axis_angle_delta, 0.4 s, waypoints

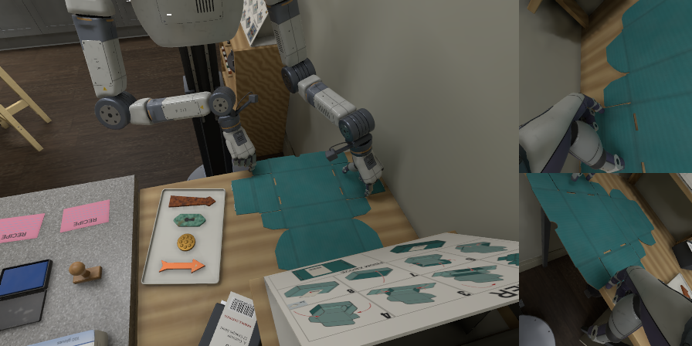R 322 84 22, -16 -7 -99, 90 40 -17, 48, tips 15 3 124, 15 90 125, 6 44 74, -10 40 66, -21 39 60. L 492 419 24, -24 7 -97, -89 -42 19, 57, tips 15 2 124, 14 -96 125, 6 -44 74, -10 -40 66, -21 -39 59. Base. Camera 899 -7 747, -57 15 -81, 23 97 2

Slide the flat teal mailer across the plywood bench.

right position: 0.0 3.5 2.5; rotation: 0.35 -0.86 -0.37 5.9; gripper: 2.9; thumb: 0.1 1.4 -1.7; index: 0.1 -1.3 -1.7; middle: 0.0 0.0 0.1; ring: 0.1 0.0 0.0; little: 0.1 0.0 -0.1
left position: 0.3 -0.3 2.8; rotation: -0.54 0.84 0.00 1.0; gripper: 5.3; thumb: 0.0 0.0 0.0; index: 0.1 0.6 0.1; middle: 0.0 0.0 -0.1; ring: 0.0 0.0 0.0; little: 0.0 0.0 0.0
base: 0.1 0.0 0.0
